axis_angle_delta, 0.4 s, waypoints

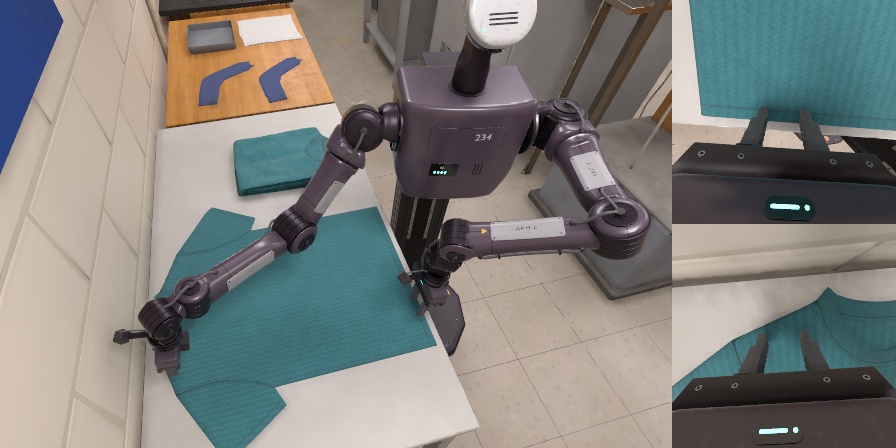R 469 -687 28, 5 -17 -98, -97 -25 0, 41. L 315 -75 25, 4 -16 -99, -97 -24 0, 40. Base. Camera 849 -289 987, -65 0 -76, 1 100 -1

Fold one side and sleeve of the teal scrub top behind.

right position: 0.1 -0.1 -1.0
left position: 0.1 -0.1 -0.8
base: 0.0 0.0 0.0
